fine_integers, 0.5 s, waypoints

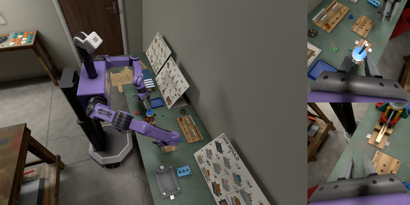R 433 -393 125, -39 40 -83, 72 70 0, 31. L 418 -134 192, 29 -51 -81, -87 -50 0, 38. Base. Camera 296 -880 1171, 13 61 -78, 99 -16 4
43279,-39300,12483,-9985,-23700,-3097,3051,41751,-13390,19172,23577,-13693,7614,3839,0,0,0

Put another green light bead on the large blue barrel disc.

43298,-39279,12490,-9989,-23703,-3086,3051,46253,-5513,14382,24521,-12476,7914,3839,3,1,-2
